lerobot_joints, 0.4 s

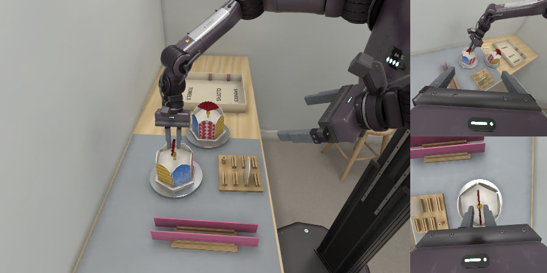R joints 82 50 -113 68 -48 18 -135, 565 -337 167, 12 27 -95, 92 -39 0, 22. L joints 38 45 -35 144 -66 -22 -75, 363 -26 451, 35 -77 -54, -84 -51 19, 110. Torso joints 892. Base. Camera 686 308 757, -26 -72 -65, -94 33 1
{"right_j1.pos": 82.3, "right_j2.pos": 50.4, "right_j3.pos": -113.2, "right_j4.pos": 67.9, "right_j5.pos": -48.5, "right_j6.pos": 18.4, "right_j7.pos": -134.7, "right_grip.pos": 20, "left_j1.pos": 38.2, "left_j2.pos": 45.1, "left_j3.pos": -35.5, "left_j4.pos": 144.1, "left_j5.pos": -65.5, "left_j6.pos": -22.0, "left_j7.pos": -75.4, "left_grip.pos": 100, "t1.pos": 891.9, "forward.pos": 0.0, "left.pos": 0.0, "turn_left.pos": 0.0}

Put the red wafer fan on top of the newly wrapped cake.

{"right_j1.pos": 89.6, "right_j2.pos": 55.8, "right_j3.pos": -114.5, "right_j4.pos": 77.3, "right_j5.pos": -52.6, "right_j6.pos": 16.8, "right_j7.pos": -132.2, "right_grip.pos": 20, "left_j1.pos": 38.2, "left_j2.pos": 45.1, "left_j3.pos": -35.5, "left_j4.pos": 144.1, "left_j5.pos": -65.6, "left_j6.pos": -22.0, "left_j7.pos": -75.3, "left_grip.pos": 100, "t1.pos": 891.9, "forward.pos": -0.1, "left.pos": 0.2, "turn_left.pos": 0.0}
